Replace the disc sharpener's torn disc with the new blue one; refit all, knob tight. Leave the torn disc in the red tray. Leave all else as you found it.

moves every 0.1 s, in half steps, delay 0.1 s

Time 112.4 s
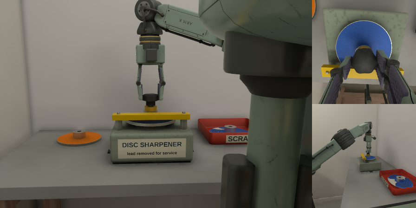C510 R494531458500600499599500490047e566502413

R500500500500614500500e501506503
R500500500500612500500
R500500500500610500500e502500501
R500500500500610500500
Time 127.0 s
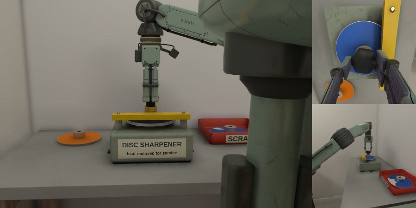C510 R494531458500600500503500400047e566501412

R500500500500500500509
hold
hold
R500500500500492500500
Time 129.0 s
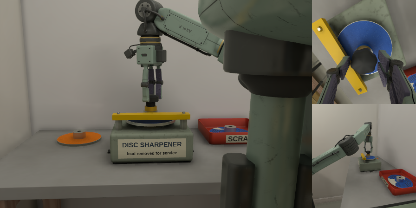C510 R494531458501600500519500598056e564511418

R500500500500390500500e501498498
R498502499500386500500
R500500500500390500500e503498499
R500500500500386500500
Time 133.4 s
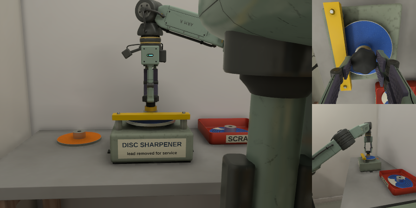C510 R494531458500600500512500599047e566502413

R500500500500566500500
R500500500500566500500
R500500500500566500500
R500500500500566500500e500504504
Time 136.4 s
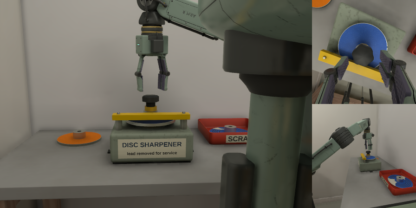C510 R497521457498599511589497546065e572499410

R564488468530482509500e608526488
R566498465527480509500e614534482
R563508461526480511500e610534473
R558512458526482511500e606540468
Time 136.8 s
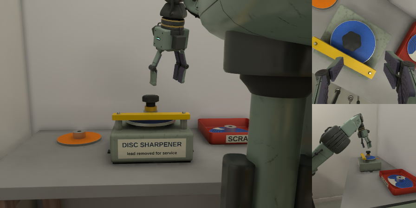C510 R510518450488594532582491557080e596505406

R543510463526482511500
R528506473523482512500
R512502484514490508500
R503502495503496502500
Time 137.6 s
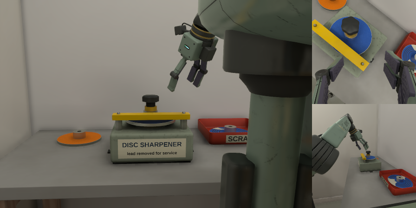C510 R518520442475585547574486565080e611513401

hold
hold
hold
hold
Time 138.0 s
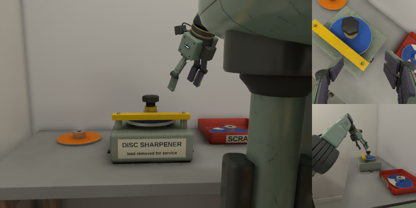C510 R518520442475585547574486565080e611513401

hold
hold
hold
hold
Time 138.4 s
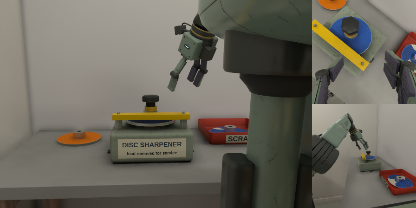C510 R518520442475585547574486565080e611513401

done
